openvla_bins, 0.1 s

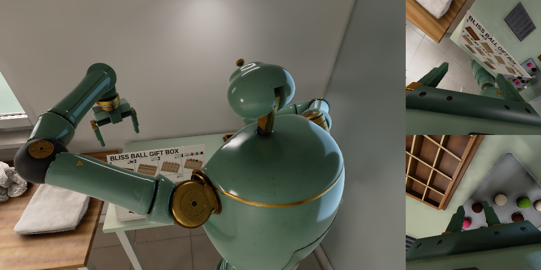R 250 83 1211, 3 79 62, 81 34 -48, 42. L -287 2 769, 3 79 61, 81 -38 44, 110. Base. Camera 891, -3 -79 -61

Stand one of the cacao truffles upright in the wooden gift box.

125 136 127 128 128 128 98 128 128 128 128 128 128 255 128 128 128
